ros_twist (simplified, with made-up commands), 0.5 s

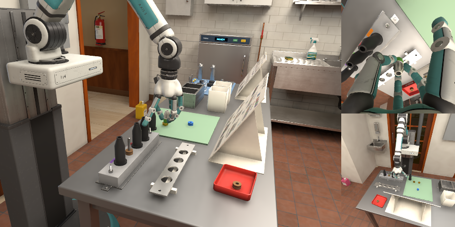R 551 28 994, 0 -1 -100, 99 -13 0, 20, tips 0 -19 146, 101 -33 138, 11 15 147, -10 13 146, -101 -33 139. Base. Camera 837 -795 1348, -29 89 -36, 94 33 4

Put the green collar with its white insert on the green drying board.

twist: {linear: {x: 0.108, y: 0.197, z: -0.096}, angular: {x: 0.00, y: 0.00, z: -0.23}}
gripper: {position: 0.005}
thumb: {thumb_x: 0.000, thumb_y: 0.000, thumb_z: 0.000}
index: {index_x: -0.005, index_y: 0.002, index_z: 0.003}
middle: {middle_x: 0.000, middle_y: 0.000, middle_z: 0.000}
ring: {ring_x: 0.000, ring_y: 0.000, ring_z: 0.000}
little: {little_x: 0.000, little_y: 0.000, little_z: 0.000}
cmd_vel: {linear: {x: 0.000, y: 0.000}, angular: {z: 0.000}}
